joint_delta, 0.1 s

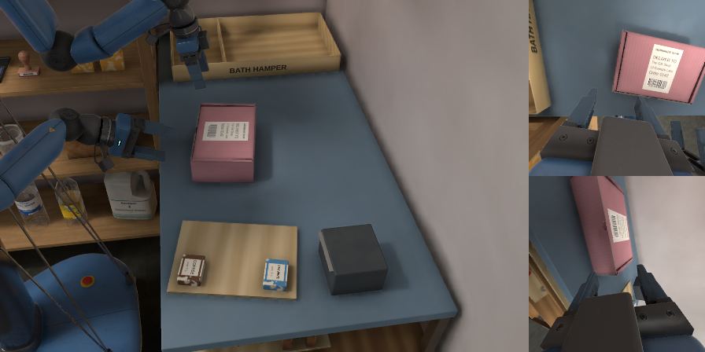R joints -55 -21 110 -63 -60 -8, 411 -44 106, 92 -4 -40, 39 -11 91, 70. L joints -9 14 108 2 -110 -6, 532 137 165, 20 -6 -98, -27 -96 1, 70. Torso joints 804. Base. Camera 388 -1003 902, 19 69 -69, 97 -25 2

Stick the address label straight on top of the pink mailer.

done
